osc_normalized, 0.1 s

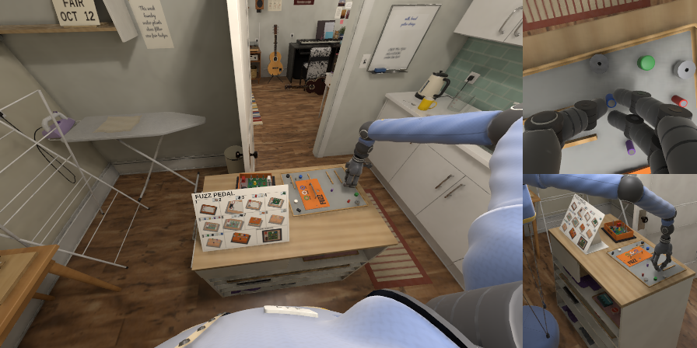R 750 -624 53, -6 -1 -100, -95 30 5, 2, tips 0 -14 176, 15 13 179, -15 8 176. Base. Camera 137 -21 864, 68 -8 -73, -13 -99 -1

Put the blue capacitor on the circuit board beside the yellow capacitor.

[0.019, 0.134, 0.023, -0.012, 0.011, 0.024, 1.00, 0.000, 0.000, 0.000, 0.000, 0.000, 0.000, 0.000, 0.000, 0.000, 0.000, 0.000, 0.000]
